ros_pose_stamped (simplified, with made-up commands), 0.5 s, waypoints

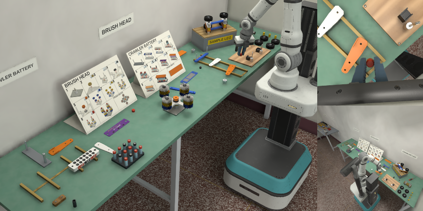R -33 -324 123, -12 -16 -98, -78 63 0, 16. Base. Camera 1946 616 1239, -64 -51 -58, -63 78 0
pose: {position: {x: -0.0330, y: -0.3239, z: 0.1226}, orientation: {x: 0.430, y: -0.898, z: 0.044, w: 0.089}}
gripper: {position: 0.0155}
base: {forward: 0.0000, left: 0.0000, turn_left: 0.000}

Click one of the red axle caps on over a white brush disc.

pose: {position: {x: -0.0337, y: -0.3240, z: 0.1225}, orientation: {x: 0.425, y: -0.900, z: 0.042, w: 0.090}}
gripper: {position: 0.0000}
base: {forward: 0.0713, left: 0.0002, turn_left: -0.005}
